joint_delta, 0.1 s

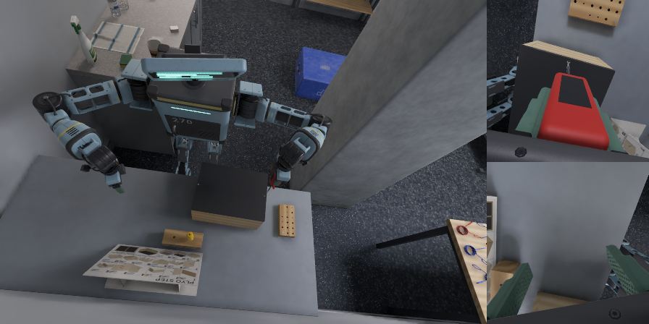R joints 111 56 -95 116 95 -90 124, 413 -263 1058, -1 0 -100, -90 -43 1, 90. L joints 126 79 -89 117 -75 109 -49, 349 405 1175, 0 0 -100, 100 0 0, 42. Torso joints 494. Base. Camera 794 161 2058, -49 9 -87, -8 98 15

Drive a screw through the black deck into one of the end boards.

R499501500500500501499501 L493501499507499490505490 B500500500
